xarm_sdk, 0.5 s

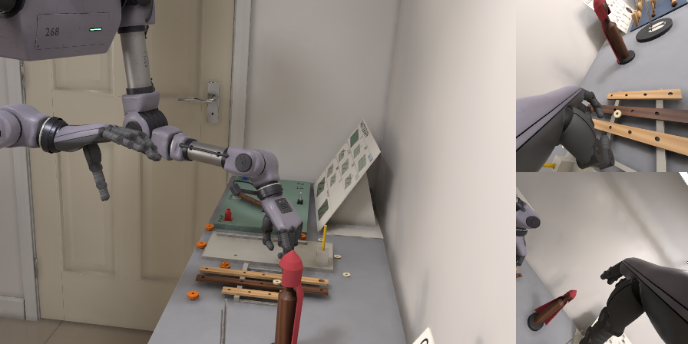R 351 -149 346, 70 8 -71, 60 48 64, 96, tips 15 -12 123, 26 105 124, 5 106 125, -16 106 122, -40 102 103. L 483 228 70, 0 1 -100, -91 42 1, 17, tips 16 -24 108, 23 -70 109, 5 -44 74, -11 -40 66, -27 -38 60. Base. Camera 1010 -917 690, -44 84 -31, 88 48 6
right.set_servo_cartesian([350.9, -149.1, 345.9, 137.7, 17.0, 114.0])
right.set_gripper_position(850)
right.move_thumb(15.0, -12.1, 123.1)
right.move_index(25.9, 105.5, 124.4)
right.move_middle(5.0, 106.4, 125.3)
right.move_ring(-16.1, 106.2, 121.7)
right.move_little(-39.7, 102.0, 103.2)
left.set_servo_cartesian([483.2, 227.7, 70.2, 179.5, 0.6, -115.0])
left.set_gripper_position(154)
left.move_thumb(15.8, -24.2, 108.2)
left.move_index(23.0, -69.6, 109.4)
left.move_middle(5.0, -43.5, 74.2)
left.move_ring(-11.3, -40.3, 66.1)
left.move_little(-27.1, -37.8, 59.6)
base.move(0.0, 0.0, 0.0)

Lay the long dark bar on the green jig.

right.set_servo_cartesian([350.8, -149.1, 345.8, 137.7, 16.9, 114.1])
right.move_index(25.9, 105.4, 124.4)
right.move_middle(5.0, 106.3, 125.3)
right.move_ring(-16.1, 106.2, 121.8)
left.set_servo_cartesian([512.6, 189.5, 47.7, 179.8, -0.1, -130.9])
left.set_gripper_position(93)
left.move_thumb(16.7, -30.9, 106.8)
left.move_index(22.7, -61.6, 107.5)
left.move_middle(5.0, -43.6, 72.0)
left.move_ring(-11.3, -40.2, 63.7)
left.move_little(-27.1, -37.7, 58.2)
base.move(-0.1, 0.2, 0.0)
